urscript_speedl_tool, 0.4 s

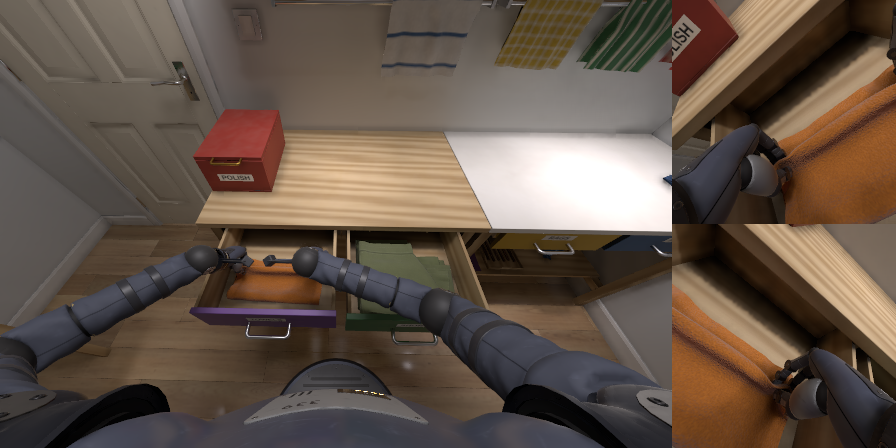R -81 687 334, -1 99 -14, 4 14 99, 0, tips 19 43 123, 28 57 125, 3 54 124, -12 52 119, -27 53 109. L -307 689 338, 0 99 -15, -3 -15 -99, 0, tips 15 -44 122, 17 -59 126, 4 -55 124, -12 -48 119, -28 -53 109. Base. Head 0 52. Camera 731, 0 79 62, 100 0 0

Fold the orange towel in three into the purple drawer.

speedl(in_tool([0.001, 0.032, 0.022, 0.09, -0.01, -0.02]), a=5) # right
rq_move(254) # right
set_thumb([0.000, 0.000, 0.000]) # right
set_index([0.000, 0.000, 0.000]) # right
set_middle([0.000, 0.000, 0.000]) # right
set_ring([0.000, 0.000, 0.000]) # right
set_little([0.000, 0.000, 0.000]) # right
speedl(in_tool([0.001, -0.032, 0.021, -0.09, 0.00, 0.00]), a=5) # left
rq_move(255) # left
set_thumb([0.000, 0.000, 0.000]) # left
set_index([0.000, 0.000, 0.000]) # left
set_middle([0.000, 0.000, 0.000]) # left
set_ring([0.000, 0.000, 0.000]) # left
set_little([0.000, 0.000, 0.000]) # left
set_base([0.000, 0.000, 0.000])
set_head([0.00, 0.00])
